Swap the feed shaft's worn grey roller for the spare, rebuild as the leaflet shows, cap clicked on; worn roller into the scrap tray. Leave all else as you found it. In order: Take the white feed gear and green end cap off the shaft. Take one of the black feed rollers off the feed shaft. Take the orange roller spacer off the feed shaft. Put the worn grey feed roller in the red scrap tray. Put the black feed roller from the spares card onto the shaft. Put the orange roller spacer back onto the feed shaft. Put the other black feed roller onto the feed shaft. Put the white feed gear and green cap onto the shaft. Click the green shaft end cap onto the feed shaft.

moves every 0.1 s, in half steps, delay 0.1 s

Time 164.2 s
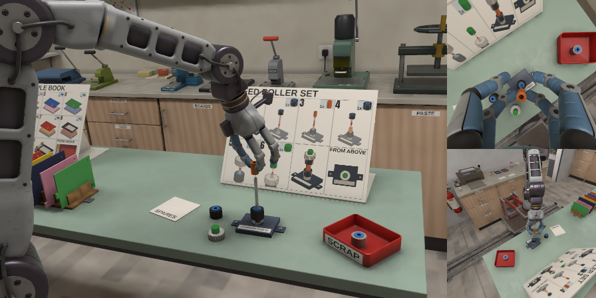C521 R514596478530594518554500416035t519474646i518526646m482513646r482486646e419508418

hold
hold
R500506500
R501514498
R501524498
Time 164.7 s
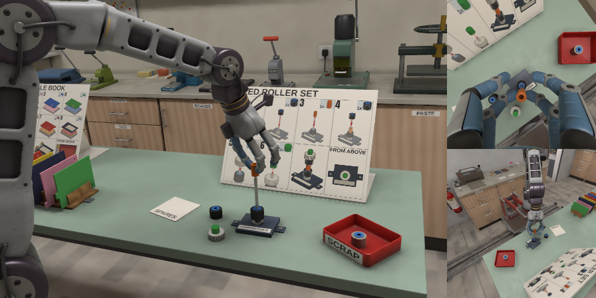C521 R514597479530594519554500416035t519474646i518526646m482513646r482486646e419508418

R500532500
R500548500
R500562500
R500568500
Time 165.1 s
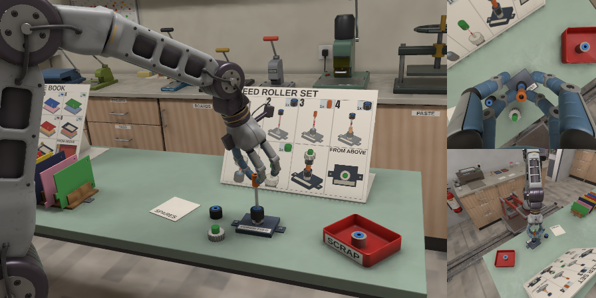C521 R514605478529594519554500416035t519474646i518526646m482513646r482486646e421509420

R500566500
R500552500
R498534499
R498516499
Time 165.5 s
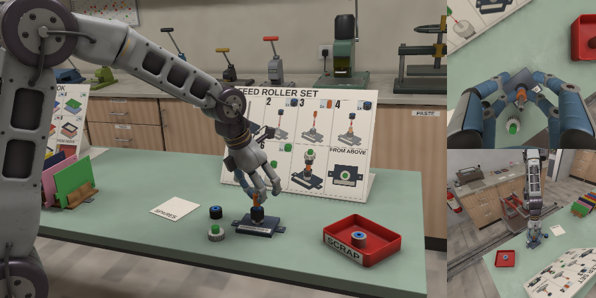C521 R514617479530594519554500416035t519474646i518526646m482513646r482486646e426511423

R500506500
hold
hold
hold
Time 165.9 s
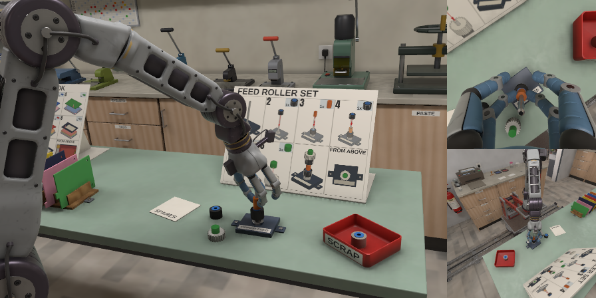C521 R514618478530594519554500416035t519474646i518526646m482513646r482486646e426511423

Rm500510499r500490499
Rm500508498r500492498
Rm500508498r500492498
Rm500512500r500489500
Rm500508502r500494502
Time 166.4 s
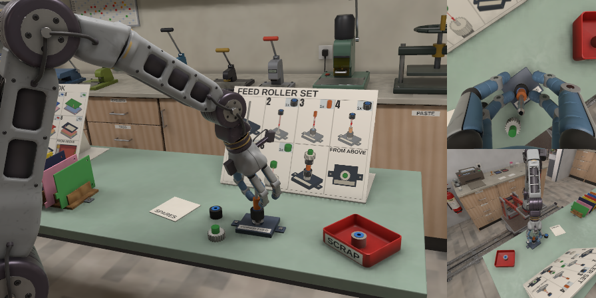C521 R514618478530594519554500416035t519474646i518526646m482521644r482478644e426511423

Rm500505502
Rm500500502r500500501
hold
Rr500501500
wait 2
R500486500t500496500i500504500m500503500r500497500
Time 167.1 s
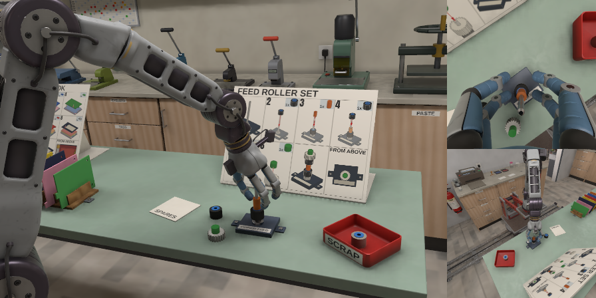C521 R514618478530594519554500416035t519474646i518526646m482526647r482474646e426511423

R500468500
R500436500
R498416499
R495408502
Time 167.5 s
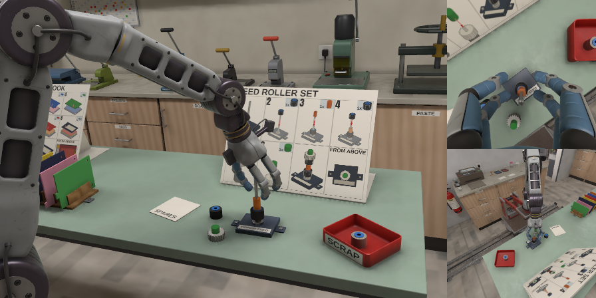C521 R514610478530594519554500416043t519470646i518529646m482529647r482471646e424510421

R488420508500498500500
R469452520500492500500
R448486534500486500500
R428512547500482500500
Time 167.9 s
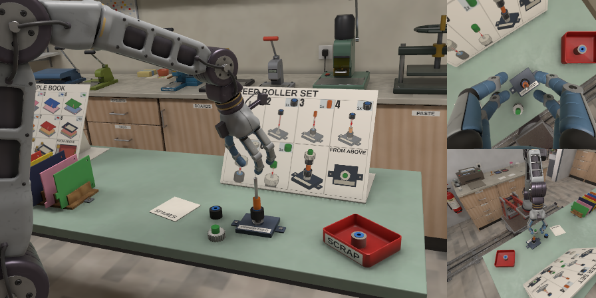C521 R509596481529594520556500417043t519470646i518530646m482529647r482471646e417508418

R417526554500478500500
R418542552502478501500
R427560545501480503500
R449578532499486502500
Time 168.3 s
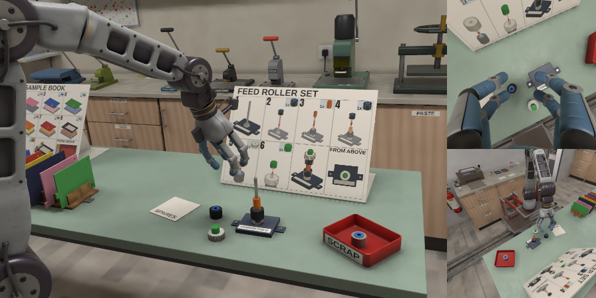C521 R493603491526593524568500426043t519470646i518530646m482529647r482471646e412507418

R468588522
R486586509
R495576502502500501500
R500554500
